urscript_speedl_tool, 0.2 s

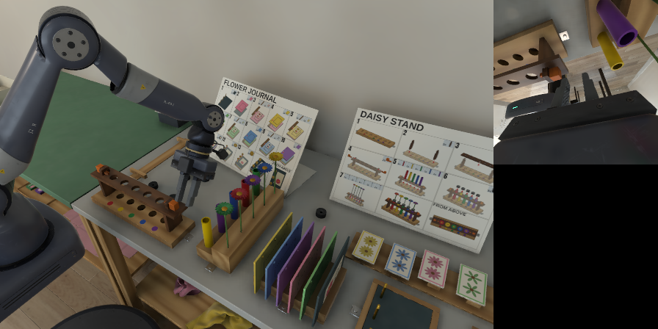R -175 578 624, -30 83 -47, 84 -1 -55, 27. Base. Camera 727, -1 60 80, 100 2 0

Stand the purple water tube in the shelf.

speedl(in_tool([-0.008, 0.034, -0.039, -0.06, 0.10, -0.17]), a=5)
rq_move(193)
set_base([0.000, 0.000, 0.00])
